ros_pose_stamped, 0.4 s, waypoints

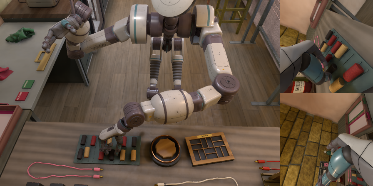R 526 -485 455, 92 37 15, 40 -86 -32, 119, tips 21 -14 152, 30 130 154, 6 130 155. L 850 -262 49, 47 2 -88, -5 100 -1, 12, tips 21 -35 153, 23 -81 155, 9 -54 93. Base. Camera 1211 -49 981, -61 -9 -78, -10 99 -4
right_pose: {position: {x: 0.5263, y: -0.4854, z: 0.4546}, orientation: {x: -0.651, y: -0.020, z: -0.711, w: 0.265}}
right_gripper: {position: 0.1190}
right_thumb: {thumb_x: 0.0213, thumb_y: -0.0135, thumb_z: 0.1519}
right_index: {index_x: 0.0300, index_y: 0.1296, index_z: 0.1536}
right_middle: {middle_x: 0.0057, middle_y: 0.1302, middle_z: 0.1545}
left_pose: {position: {x: 0.8501, y: -0.2623, z: 0.0491}, orientation: {x: -0.026, y: 0.970, z: 0.003, w: 0.243}}
left_gripper: {position: 0.0123}
left_thumb: {thumb_x: 0.0214, thumb_y: -0.0349, thumb_z: 0.1531}
left_index: {index_x: 0.0232, index_y: -0.0810, index_z: 0.1545}
left_middle: {middle_x: 0.0085, middle_y: -0.0542, middle_z: 0.0929}
base: {forward: 0.0000, left: 0.0000, turn_left: 0.000}

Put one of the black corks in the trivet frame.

right_pose: {position: {x: 0.5262, y: -0.4853, z: 0.4547}, orientation: {x: -0.650, y: -0.020, z: -0.711, w: 0.265}}
left_pose: {position: {x: 0.8501, y: -0.2623, z: 0.0331}, orientation: {x: -0.030, y: 0.970, z: 0.004, w: 0.243}}
left_gripper: {position: 0.0126}
left_thumb: {thumb_x: 0.0214, thumb_y: -0.0347, thumb_z: 0.1532}
left_index: {index_x: 0.0231, index_y: -0.0814, index_z: 0.1546}
left_middle: {middle_x: 0.0085, middle_y: -0.0542, middle_z: 0.0927}
base: {forward: 0.0001, left: 0.0002, turn_left: 0.000}
